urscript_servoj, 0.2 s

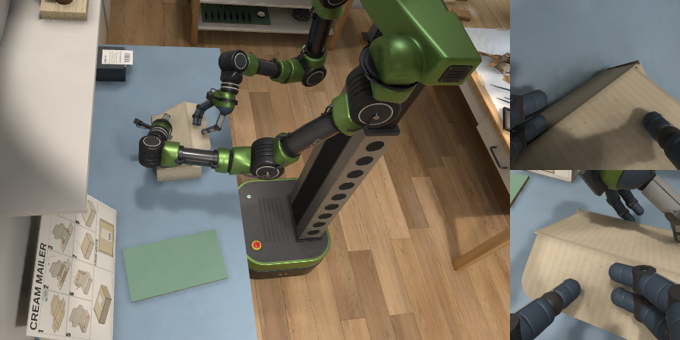R joints -16 -13 129 48 -84 71, 453 -11 175, 61 32 -73, 47 -88 0, 24, tips 0 -21 146, 12 20 147, -12 20 146. L joints -9 26 67 70 -97 67, 602 -41 99, 10 -56 -82, -51 -73 45, 80, tips 0 49 145, 12 -48 146, -12 -48 147. Torso joints 713. Base. Camera 587 846 1313, -21 -50 -84, -98 14 17
servoj([-0.2741, -0.2249, 2.2490, 0.8366, -1.4709, 1.2315]) # right
rq_move(206) # right
set_thumb([0.000, -0.021, 0.146]) # right
set_index([0.012, 0.020, 0.147]) # right
set_middle([-0.012, 0.020, 0.146]) # right
servoj([-0.1557, 0.4505, 1.1646, 1.2241, -1.6980, 1.1775]) # left
rq_move(92) # left
set_thumb([0.000, 0.049, 0.145]) # left
set_index([0.012, -0.048, 0.146]) # left
set_middle([-0.012, -0.048, 0.147]) # left
set_torso([0.713])
set_base([0.000, 0.000, 0.0000])

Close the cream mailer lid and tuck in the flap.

servoj([-0.2536, -0.3372, 2.1998, 0.9304, -1.2723, 0.9782]) # right
set_middle([-0.012, 0.020, 0.147]) # right
servoj([-0.1586, 0.4497, 1.1647, 1.2159, -1.6974, 1.1763]) # left
rq_move(94) # left
set_thumb([0.000, 0.049, 0.146]) # left
